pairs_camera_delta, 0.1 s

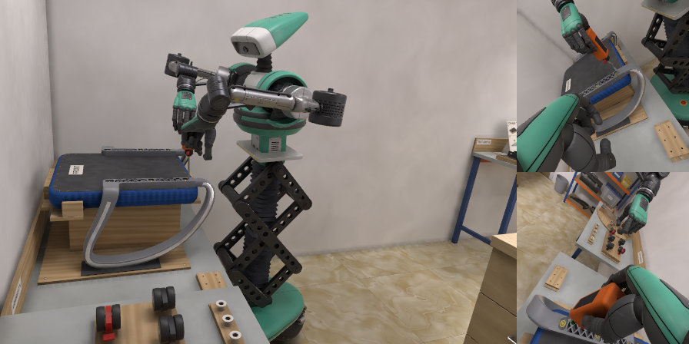R -239 -137 1349, -12 96 26, 21 28 -94, 34, tips 27 18 124, 19 68 126, 3 66 125, -13 59 121, -27 63 110. L -155 -36 1083, -11 95 30, 50 31 -81, 13, tips 17 -27 106, 17 -66 107, 6 -43 74, -10 -41 65, -21 -39 59. Base. Camera 739, 10 -95 -30

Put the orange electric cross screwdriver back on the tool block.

R: position x=-1 y=+0 z=+0 rotation rx=+0.1 ry=+0.2 rz=-0.2 grip=-14 thumb thumb_x=-8 thumb_y=+33 thumb_z=-9 index index_x=+1 index_y=-22 index_z=-7 middle middle_x=+1 middle_y=-8 middle_z=-3 ring ring_x=+1 ring_y=-1 ring_z=+0 little little_x=+0 little_y=+0 little_z=+0 | L: position x=+0 y=+0 z=+0 grip=+1 thumb thumb_x=+0 thumb_y=+0 thumb_z=+0 index index_x=+0 index_y=+0 index_z=+0 middle middle_x=+0 middle_y=+0 middle_z=+0 little little_x=+0 little_y=+0 little_z=-1 | base forward=+0 left=+0 turn_left=+0.0
